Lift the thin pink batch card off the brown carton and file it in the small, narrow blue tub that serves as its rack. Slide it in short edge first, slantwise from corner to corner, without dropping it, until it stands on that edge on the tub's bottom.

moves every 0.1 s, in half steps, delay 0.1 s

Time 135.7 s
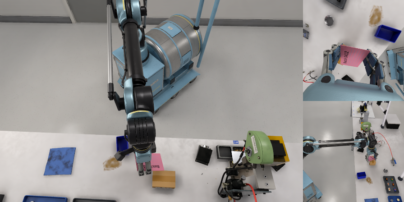C561 R487694291491598482476515596076

R465478536489488539500
R464480537489488539500
R462482538488486540500
R464484539487486538500
R466488538487486538500
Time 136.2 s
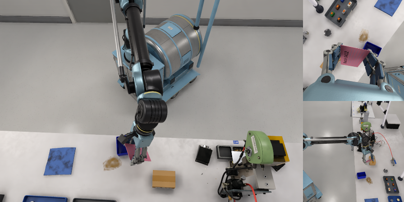C561 R477690300464588469460515590076

R462490539488488540500
R462494539488488540500
R464498539489488539500
R464504539489488537500
R464508539487488538500
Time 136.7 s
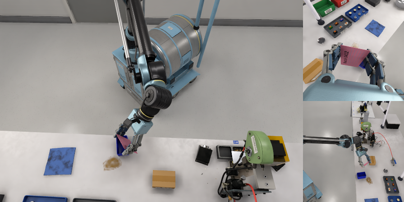C561 R467689309442568456446509584076

R467516534487488538500
R473522528490488535500
R483522520493490525500
R492516513495494516500
R498508507497498509500
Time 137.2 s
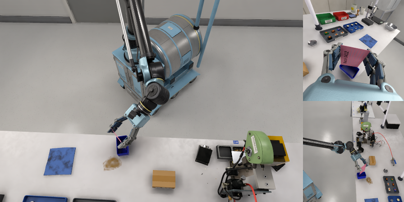C561 R461694315432548444437501578076

hold
hold
hold
R503508503501502497500
R503520503501504497500
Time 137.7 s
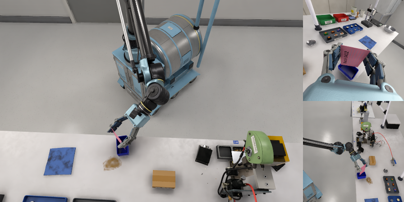C561 R461695315431547444437501578076

R503534503
R503540501499504498500
R502540499501500497500
R500536494503498497500
R497530490504496494500
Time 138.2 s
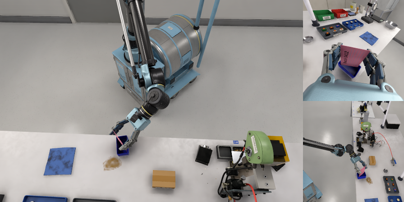C561 R461704315432549446438501579076

R495526485506496492500
R496522487504496494500
R498518492503496497500
R501512497
R500506500
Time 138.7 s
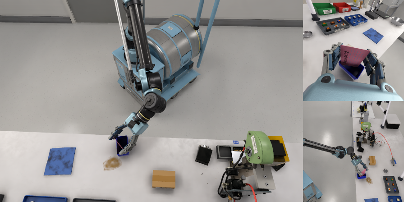C561 R460710312435553445436501577076

R502502499
hold
hold
R503500501500500500518
hold
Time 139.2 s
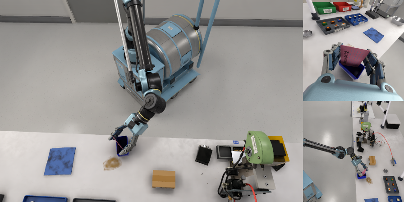C561 R460711312435553445436501577077

hold
hold
R506494504
R512488511
R524474522500500500508
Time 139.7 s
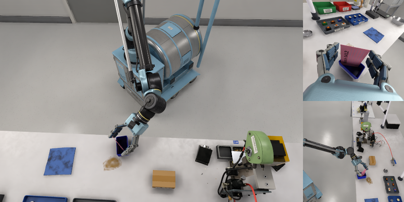C561 R461710312435553445436501577094

R538460532
R549448541500500500517
R551442542
R550438539500500500510
R543436537
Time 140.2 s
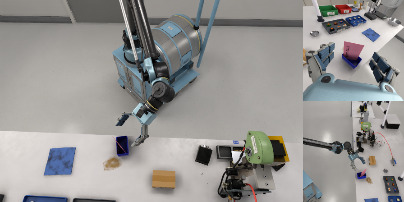C561 R471698321435553445436501577118

R537444530
R526458521
R514476512
hold
hold
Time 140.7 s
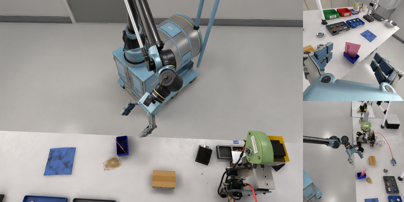C561 R477689326435553445436501577119

R503498501
hold
hold
hold
hold
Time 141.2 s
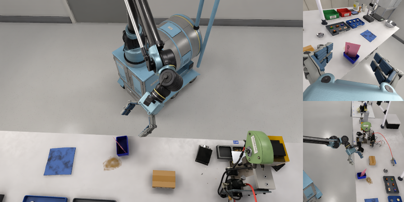C561 R477689326435553445436501577119

hold
hold
hold
hold
hold
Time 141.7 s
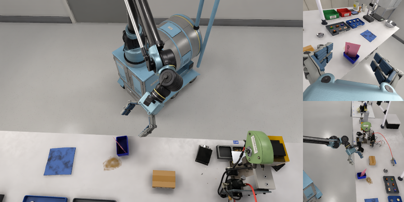C561 R477689326435553445436501577119

hold
hold
hold
hold
hold
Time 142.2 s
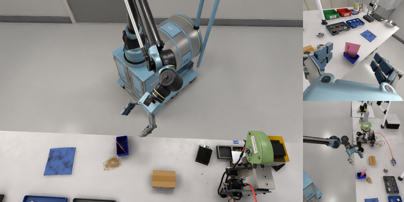C561 R477689326435553445436501577119

hold
